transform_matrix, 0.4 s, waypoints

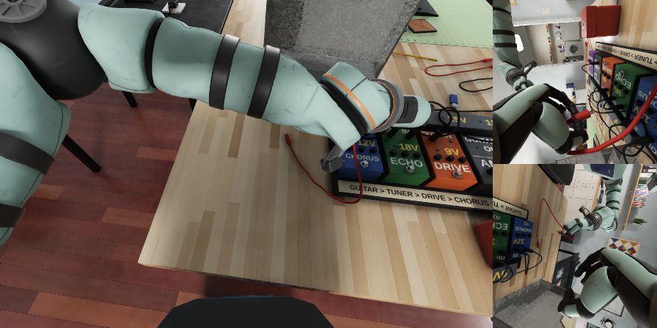R 499 -422 300, 73 23 -64, -29 96 0, 14, tips 14 21 91, 14 58 92, 5 37 62. L 464 -256 202, 71 -30 -64, 23 95 -20, 1, tips 15 -29 90, 17 -48 91, 5 -38 53. Base. Head -1 44. Camera 192 -5 473, 54 -2 -84, -2 -100 0
right matrix: -0.615 -0.295 0.731 0.499 -0.189 0.956 0.226 -0.422 -0.766 0.001 -0.643 0.300; gripper: 0.014; thumb: 0.014 0.021 0.091; index: 0.014 0.058 0.092; middle: 0.005 0.037 0.062
left matrix: -0.666 0.228 0.710 0.464 0.003 0.953 -0.303 -0.256 -0.746 -0.200 -0.636 0.202; gripper: 0.001; thumb: 0.015 -0.029 0.090; index: 0.017 -0.048 0.091; middle: 0.005 -0.038 0.053
base: 0.000 0.000 0.000
head: -0.024 0.769

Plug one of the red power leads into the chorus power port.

right matrix: -0.615 -0.295 0.731 0.499 -0.190 0.955 0.226 -0.422 -0.765 0.000 -0.643 0.300; middle: 0.005 0.037 0.061
left matrix: -0.504 0.412 0.759 0.514 0.216 0.911 -0.352 -0.268 -0.836 -0.014 -0.548 0.163; gripper: 0.000; thumb: 0.017 -0.038 0.086; index: 0.017 -0.038 0.086
